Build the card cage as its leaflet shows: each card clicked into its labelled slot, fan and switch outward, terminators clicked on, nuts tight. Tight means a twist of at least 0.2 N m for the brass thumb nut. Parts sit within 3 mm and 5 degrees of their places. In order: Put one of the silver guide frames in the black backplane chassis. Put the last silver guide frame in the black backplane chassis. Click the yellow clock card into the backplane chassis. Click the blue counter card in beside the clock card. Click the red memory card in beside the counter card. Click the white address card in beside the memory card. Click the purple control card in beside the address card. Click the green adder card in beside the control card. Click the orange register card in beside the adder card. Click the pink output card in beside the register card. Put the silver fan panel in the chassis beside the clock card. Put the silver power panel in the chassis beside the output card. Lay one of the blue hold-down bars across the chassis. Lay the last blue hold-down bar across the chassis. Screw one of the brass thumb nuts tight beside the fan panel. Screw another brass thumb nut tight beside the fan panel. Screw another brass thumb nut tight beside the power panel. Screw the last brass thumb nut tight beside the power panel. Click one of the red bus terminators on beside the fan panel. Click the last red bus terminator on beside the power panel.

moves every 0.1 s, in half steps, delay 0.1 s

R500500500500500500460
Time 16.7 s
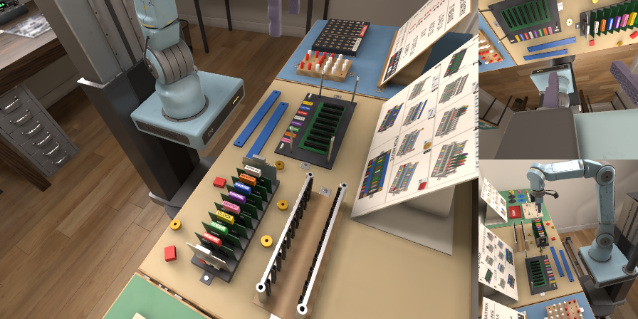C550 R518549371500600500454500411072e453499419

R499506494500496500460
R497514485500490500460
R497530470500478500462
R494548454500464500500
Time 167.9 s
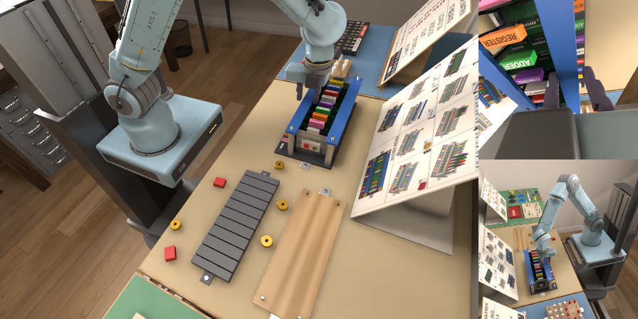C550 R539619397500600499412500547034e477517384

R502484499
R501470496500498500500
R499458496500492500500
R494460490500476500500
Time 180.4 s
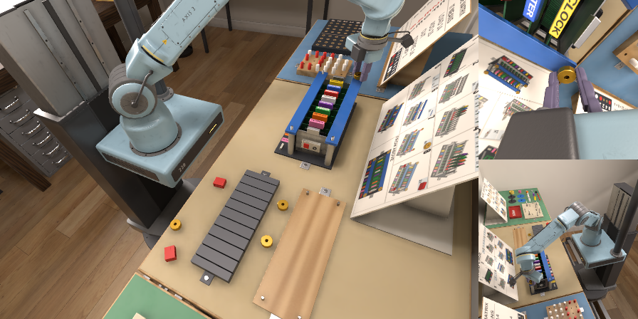C550 R574616413499600500480500598024e498539422

R492500492498582500500
R496498493498556500500
R497498493498528500500
hold
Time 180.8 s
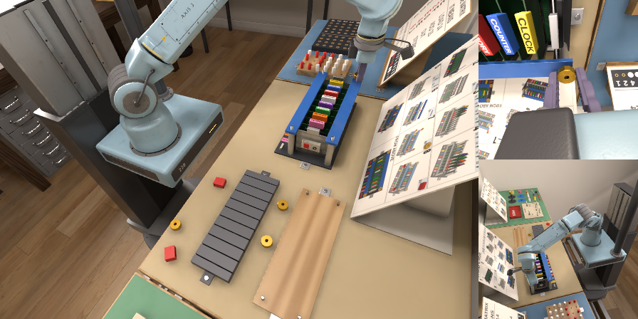C550 R572616413499600500533500594024e497539427

hold
R500498492498500500510
R500498492498496500506e500504508
R501500494500474500500e503506507
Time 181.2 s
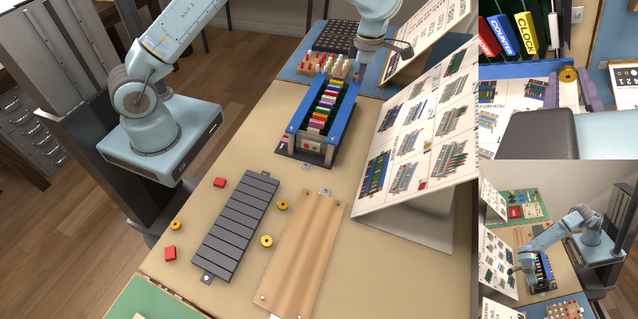C550 R572616412499600500534500594031e496539428

R506502501500444502500
R510500500500414502500
R514500503500392500500
R513500507500386500500
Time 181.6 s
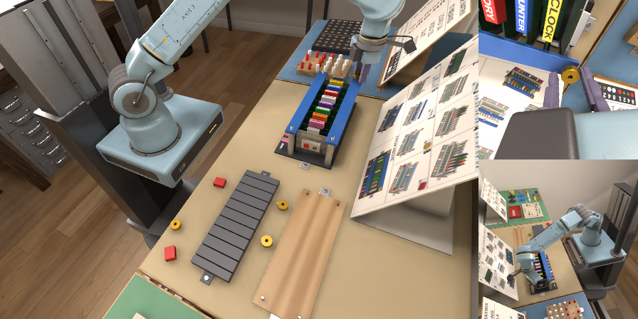C550 R574616411499600500485500599031e497540426

R512500511500382500500
R509500512500384502500
R507500514500386502500
R503500513500384500500
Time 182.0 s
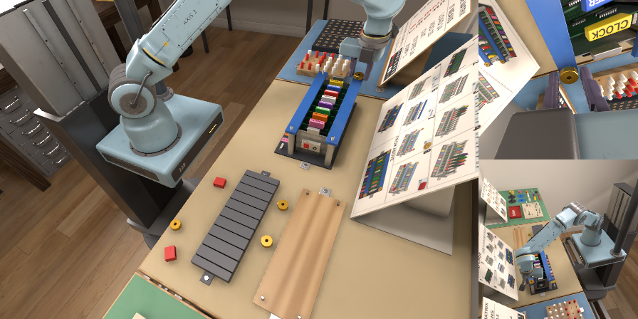C550 R576616414500600499409500541031e499539417

R499502514500382500500
R497500514500382502500
R495500513500384502500
R491500512500384500500
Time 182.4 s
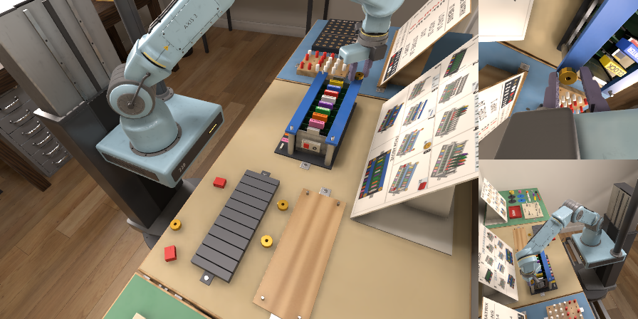C550 R576616417500600500407500464031e499538413

R489502510500382500500
R488500507500386502500
R486500505498388500500
R485500501500388500500
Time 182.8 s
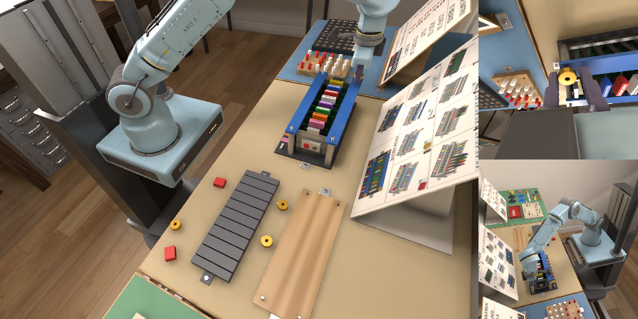C550 R574616419500600500468500405031e499536407

R486500499500388502500
R487502495500388500500
R487500493500390500500
R490500489500390500500
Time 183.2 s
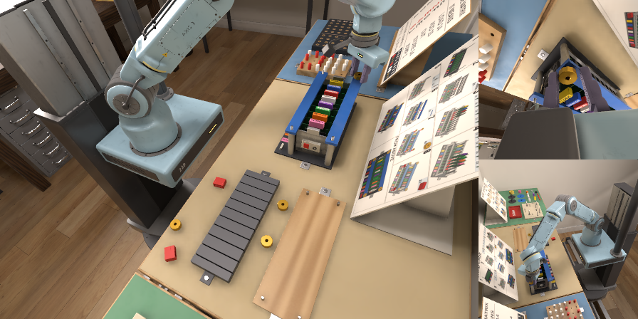C550 R570616418500600500559500419031e497534398

R492502490500392500500
R494500488500394500500
R497500487498394500500
R499500487498396500500
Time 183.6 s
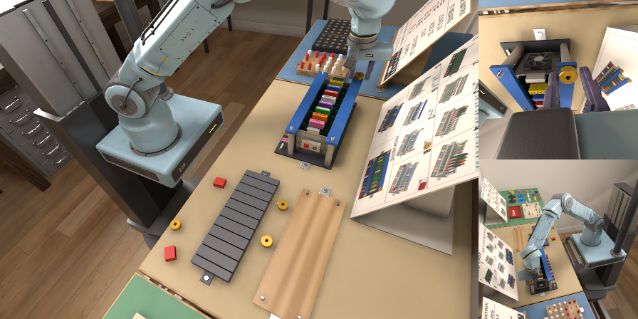C550 R569616415500600500598500478031e497535393

R501500488500398500500
R503500486500398500500
R507500489500398500500
R508502492500400500500e513524464
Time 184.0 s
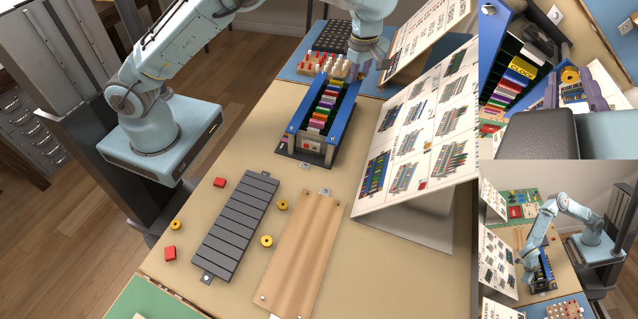C550 R569616413500600500585500553031e498536386

R510502492500408500500e513528462
R508500494500424500500e510522476
R504498499500452500500
hold
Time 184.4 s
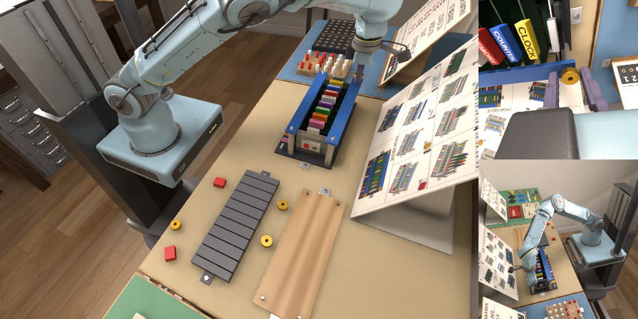C550 R571616411500600500537500593031e500541380

hold
hold
R500500500500500500500
R500500500500500500469
R501500502
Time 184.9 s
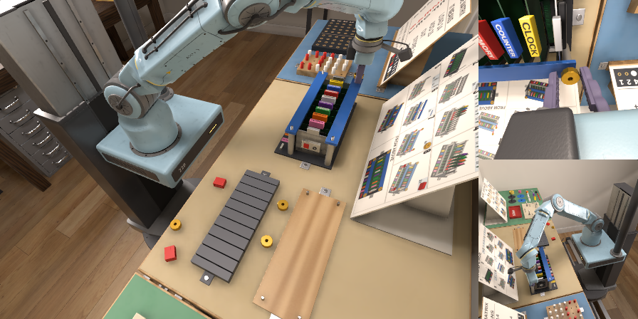C550 R571616411500600500534500594029e500541379

R501500504
R498500500500520502500
R496500501500546500500
R493500503500572500500e492480525
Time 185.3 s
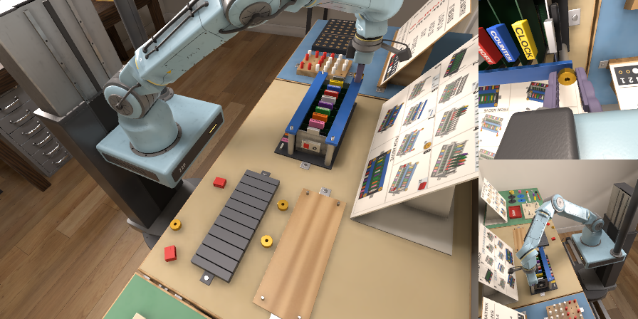C550 R571616412500600500544500590024e501542380

R493500504500592500500
R493500504500602500500
R494500507500602500500
R496500507500604500500
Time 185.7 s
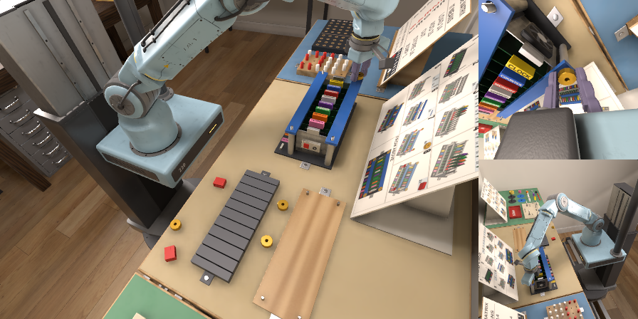C550 R570616414500600500591500542024e499538386

R498500508500604500500
R500500508500606500500
R503500507500606500500
R505500505500608500500
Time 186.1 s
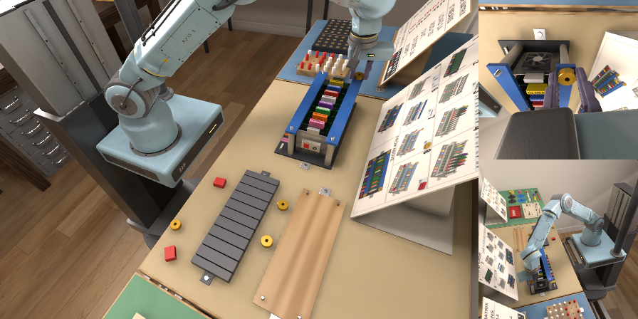C550 R570616417500600500590500456024e498535394

R507500506500610500500
R509500504500612500500
R510500500500614500500
R511500498500614500500
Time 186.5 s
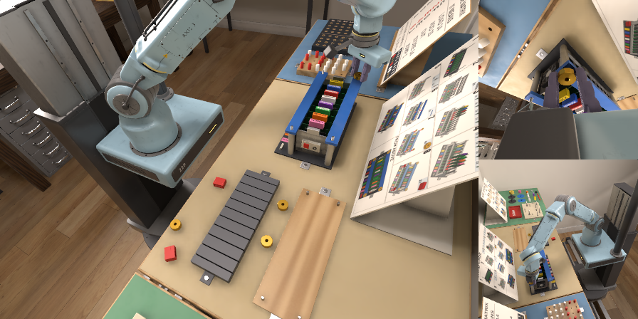C550 R572616418500600500538500407024e498535399

R511500496500612500500
R512498494500614500500
R510498492500614500500
R509498490500614500500
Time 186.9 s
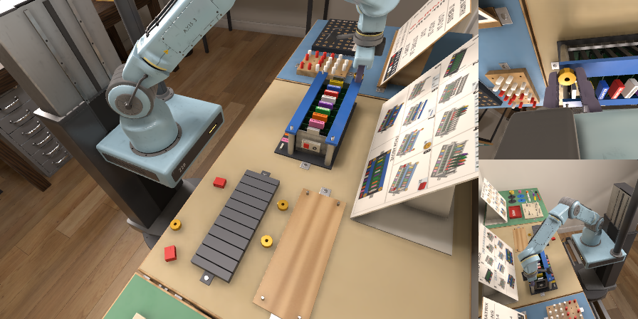C550 R574616418500600500454500411024e499536407

R507498487500612500500
R505498487500616498500
R504498484500616498500
R499498485500616498500
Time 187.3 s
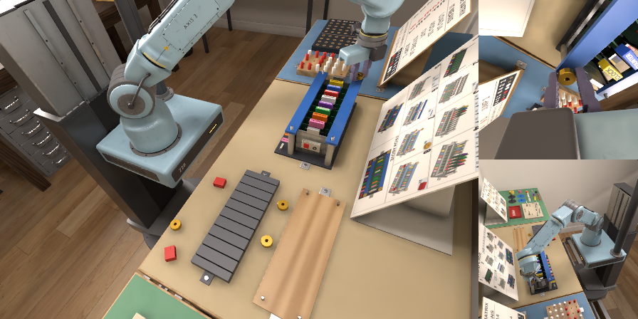C550 R576616416500600500403500477024e499538413

R497498485500616498500
R495498485500618498500
R493498486500616498500
R491496488500616498500e492498525
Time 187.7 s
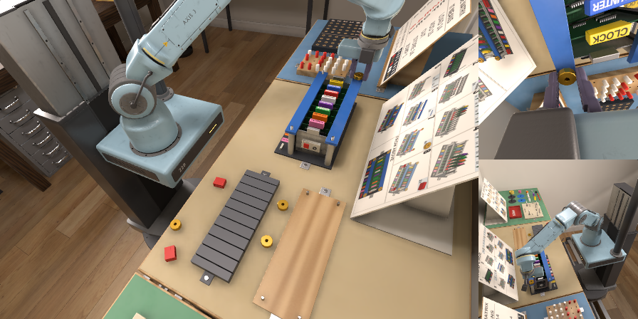C550 R575616413500600500428500569024e498539420

R490496491499618498500e491498529
R487496493499620498500e492502535
R489496495500610498500e491504537
R491496496500588498500
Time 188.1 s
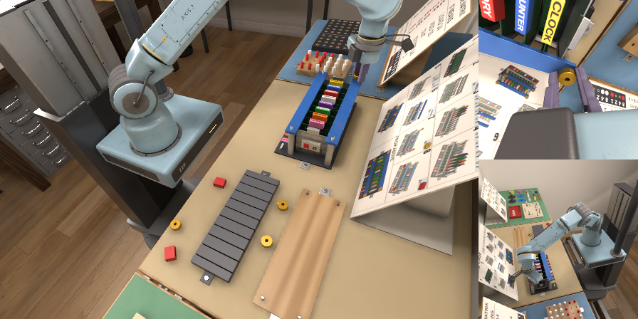C550 R573616413500600500497500600024e497539425

R495496497498562500500
R497496497498530500500
hold
hold
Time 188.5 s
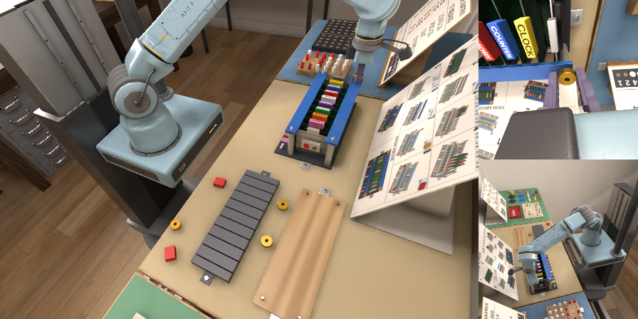C550 R572617413500600500534500594024e496540430

R499496494500500500510
R499496494500494500506
R501496494498472500500
R506500499498444500500
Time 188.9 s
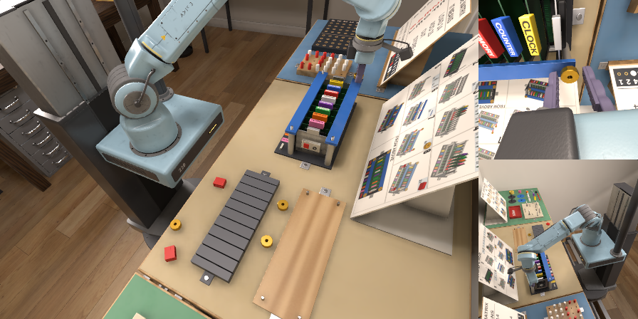C550 R572616412500600500526500597030e496539429

R512502501500414502500
R514502501500394502500
R514500503500384502500
R513500507500384500500
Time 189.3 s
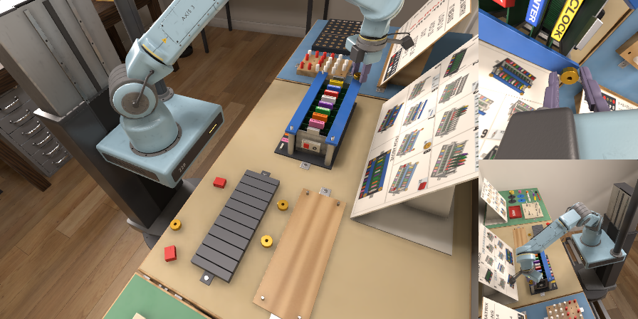C550 R574616412500600500463500593030e497539424

R512500511500382500500
R509500512500382502500
R505500514500384502500
R503502515500384502500
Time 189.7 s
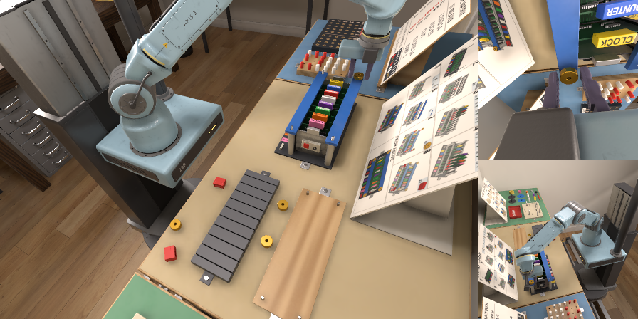C550 R576616414500600500404500529030e499539417

R499500514500386500500
R496500516500382500500
R491500512500382502500
R489502512498384501500
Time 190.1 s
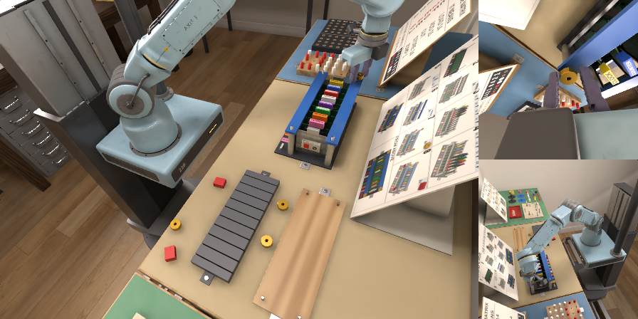C550 R576616417500600500417500445030e499538411

R488500509500386500500
R486500507500388500500
R485500501500390500500
R486500499500388500500
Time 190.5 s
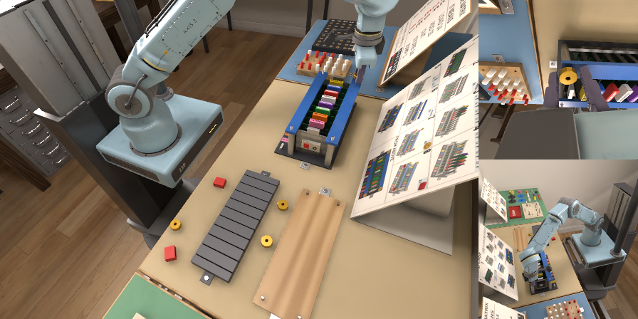C550 R573616419500600500488500401030e499536406

R487500495500388500500
R487500493500388500500
R488500491500390500500
R490500489498394500500
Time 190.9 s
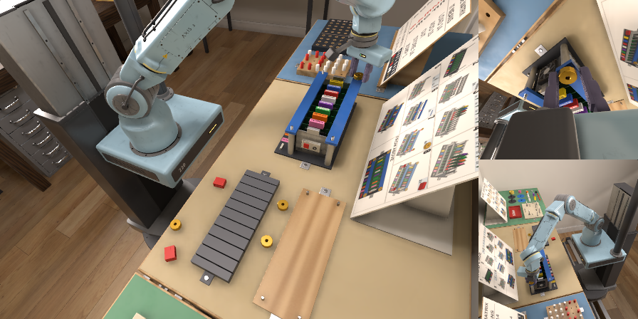C550 R570616418500600500567500426030e498535398

R494500488498392500500
R497500487500392500500
R499502485500396502500
R501500486500398500500
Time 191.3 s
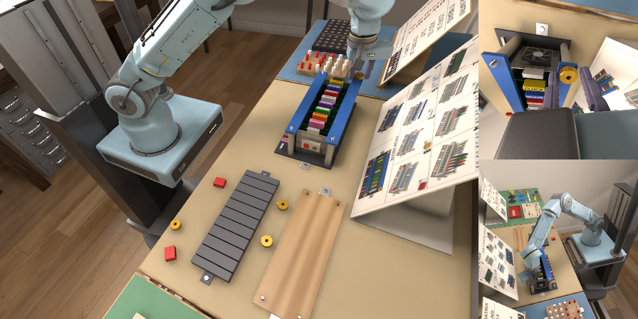C550 R569616414500600500600500508030e498535390

R503500488500398500500
R505500489500402500500
R508502492500402500500e509520469
R510500492500412500500e513526462
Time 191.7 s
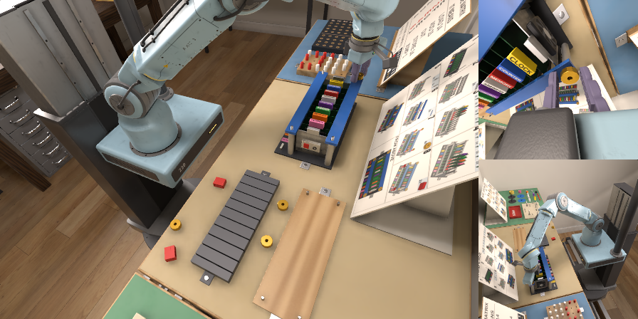C550 R570616412500600500567500574030e499538383

R510500494500426500500e511524470
R505500497500452500500
R502500500500478500500
hold
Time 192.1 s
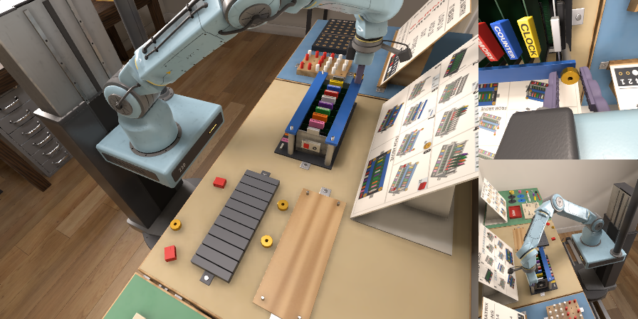C550 R571616411500600500534500594030e500542379

R500500500
R500500500500502500469
hold
R501500504
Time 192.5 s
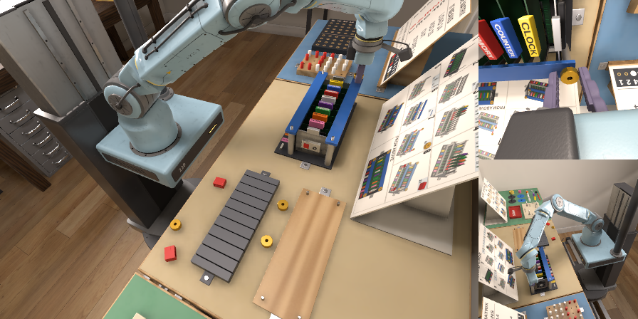C550 R571616412500600500534500594027e500542379

R498500500500518500500
R496500501500544500500
R493500503500570502500e492482525
R493500504500590500500
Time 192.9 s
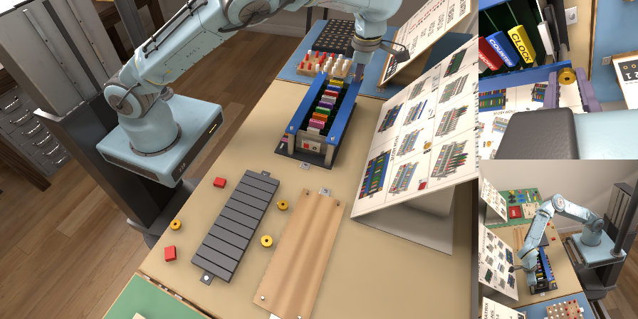C550 R571616413500600500561500580024e500540382

R493500504500600500500
R494500507500602500500
R496500507500604500500
R498500508500606500500
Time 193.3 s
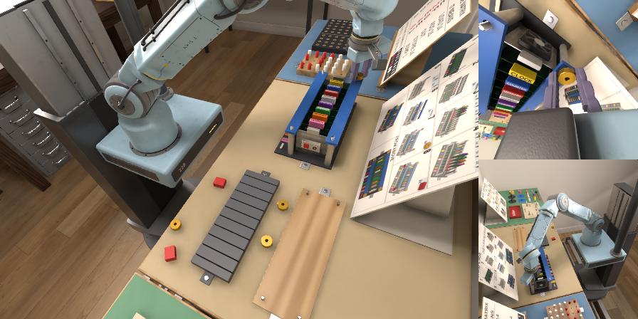C550 R570616414500600500597500526024e499537387

R500500508500608500500
R503500507500606500500
R504500507500606500500
R507500506500610502500
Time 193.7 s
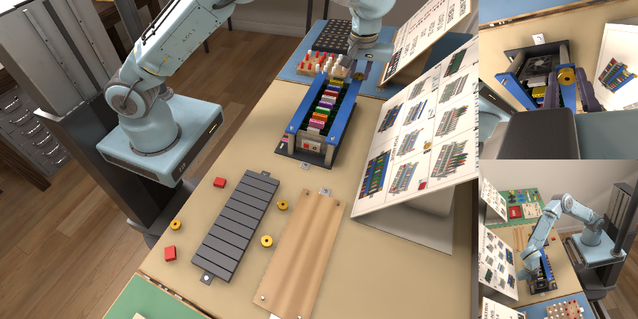C550 R570616417501600501580500440024e498535395

R509500504500612502500
R510500502500614500500
R510500500500612500500
R511498498500612500500
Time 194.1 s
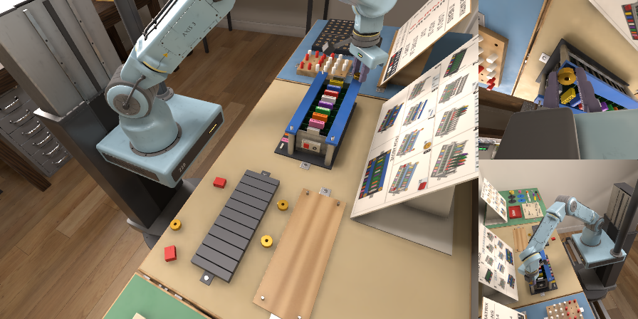C550 R572616418500600500519500402024e498535401

R511498496500614500500
R510498494500610500500
R508498492500612500500
R507498489500614500500
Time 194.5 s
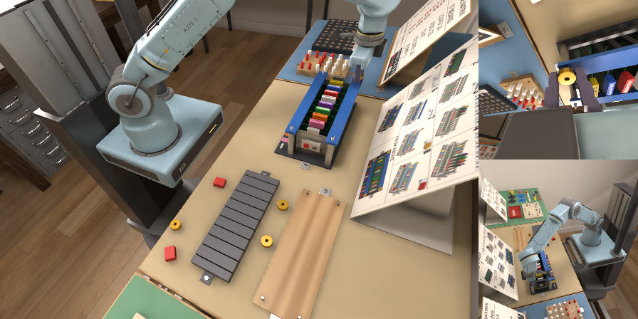C550 R575616418500600500431500427024e499537409

R505498487500616500500
R503498486500618500500
R501498486500616498500
R499498485500620498500
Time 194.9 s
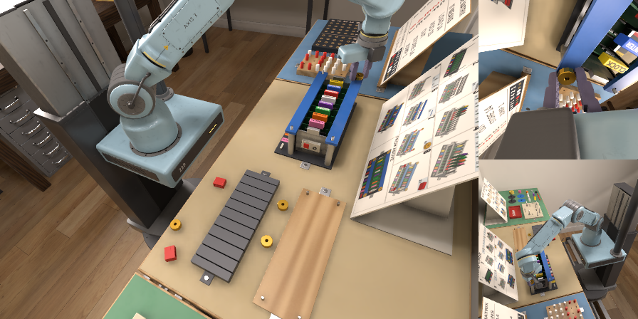C550 R576616415500600500400500508024e499538415

R495498486500616498500
R493496488500618498500
R490496489500616498500
R490496491500616498500
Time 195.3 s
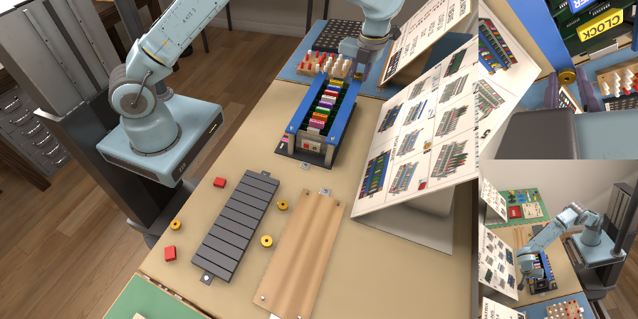C550 R574616413500600500444500583024e498539422

R489496495500616498500
R488496497500612500500e491502531
R490496500500590500500
R494496501500564498500
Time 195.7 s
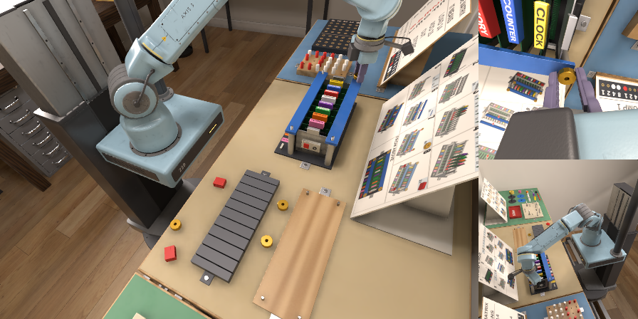C550 R572617413500600500513500599024e497539427

R496496499499532498500
hold
hold
R499496496500500500510
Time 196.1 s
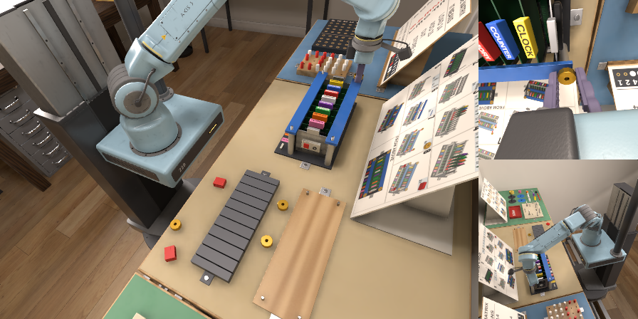C550 R572617413500600500534500594024e496540430

R499496494500496500507
R501496494500472502500
R506502499500444502500
R512502501500414500500
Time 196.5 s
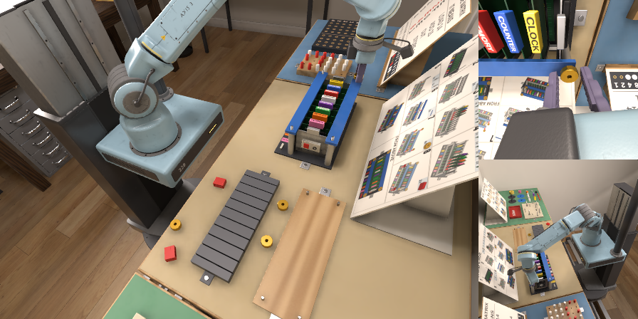C550 R572616412500600500521500598031e496539429

R514502501500392500500
R514500503500384502500
R513500507500382502500
R512500511500386500500
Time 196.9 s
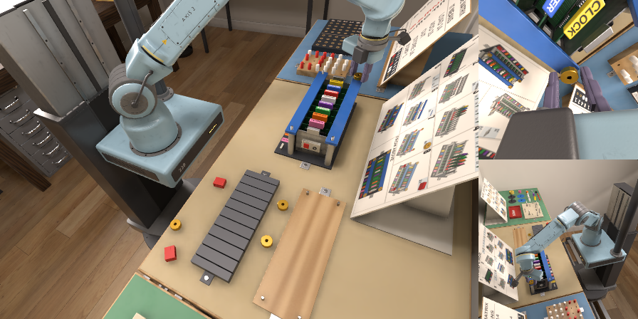C550 R575616412500600500444500583031e498538421

R509500512500382500500
R505500514498382501500
R503500515498382501500
R498502516500386502500
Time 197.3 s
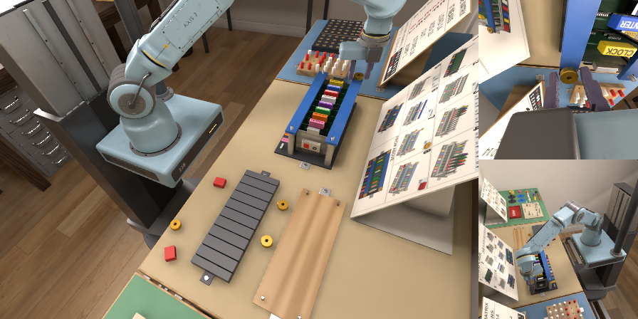C550 R576616415500600499400500508031e499538415

R494500515500382500500
R493500513500382500500
R489500510500386502500
R488502507500388502500
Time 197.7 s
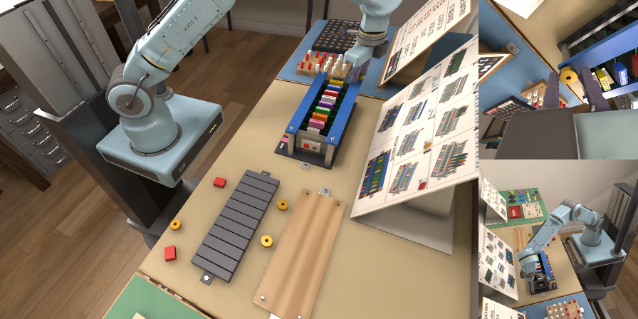C550 R575616418500600500431500427031e499537410

R486500507500388500500
R485500503500390500500
R486500499500388500500
R487500495500390500500
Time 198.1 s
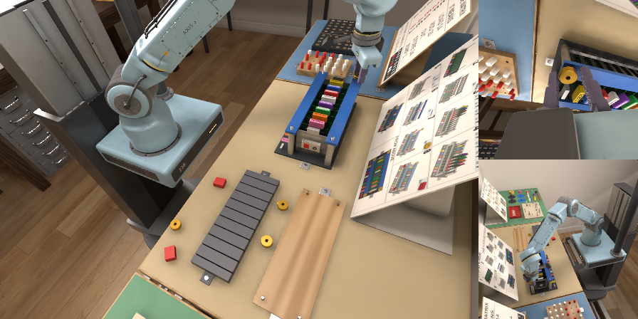C550 R572616419500600500509500400031e498535404

R487500495500388500500
R488500491500388500500
R490500489498392500500
R493500488498396500500
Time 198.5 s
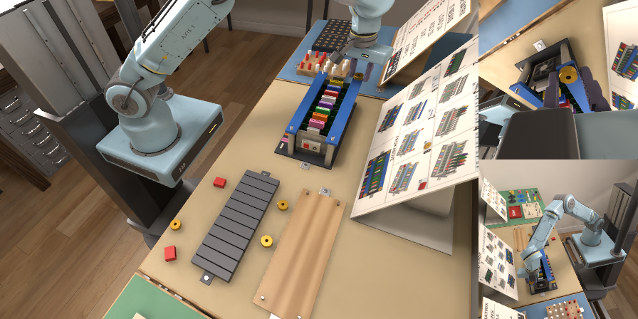C550 R569616417500600500586500449031e497534395

R497500487500392500500
R499502485500394502500
R501502486500398500500
R503500488500398500500
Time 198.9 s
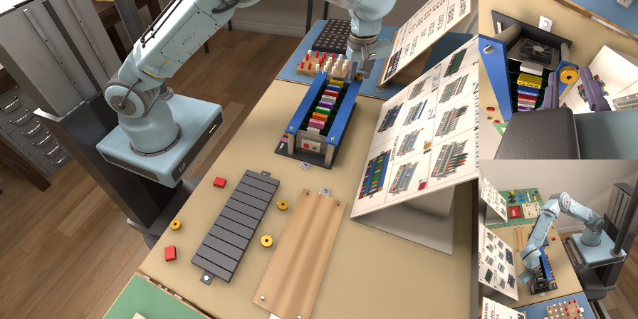C550 R569616414500600500599500517031e498535390

R505500487500400500500
R509500490500402500500e509520469
R510500492500412500500e513528462
R510500494500426500500e511524472
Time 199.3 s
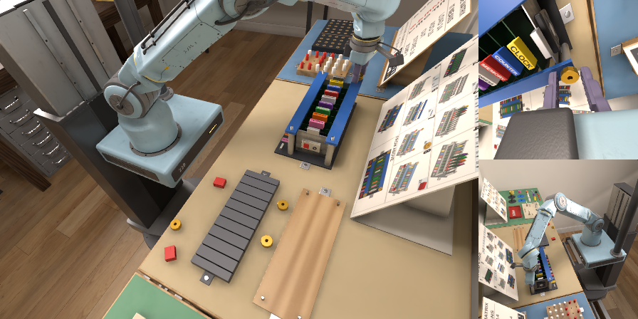C550 R570616412500600500560500580031e499538383

R505500497500452500500e505512487
R500500500500480500500
hold
hold
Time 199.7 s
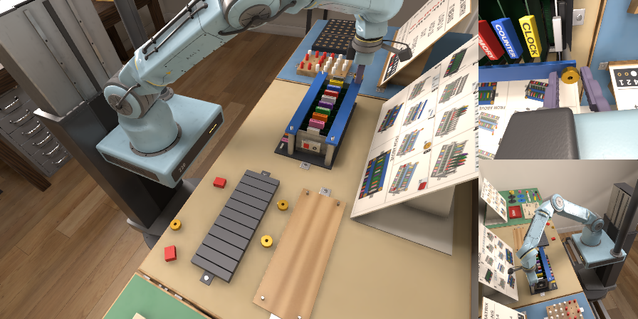C550 R571616411500600500534500594031e500542379

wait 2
R501500502500500500469
R503500505500504500500
R499500506500528500500
R495500503500554500500
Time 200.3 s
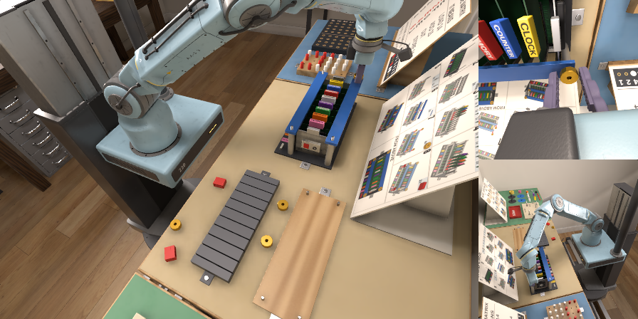C550 R571616412500600500535500594027e501542379

R493500503500578500500e491480529
R493500504500596500500
R494500507500604500500
R496500507500604500500
